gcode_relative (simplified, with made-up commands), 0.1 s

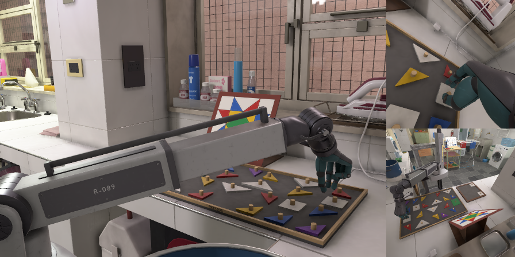R 614 -584 925, 0 1 -100, 91 -41 0, 22, tips 15 29 122, 23 66 123, 6 66 123, -8 31 78, -18 32 70. Base. Camera -388 -659 1307, 87 44 -21, 44 -90 -3

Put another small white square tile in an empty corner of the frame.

G91 G1 X-1.3 Y-5.4 Z-2.5 A0.0 B0.4 C-0.2 S22.6
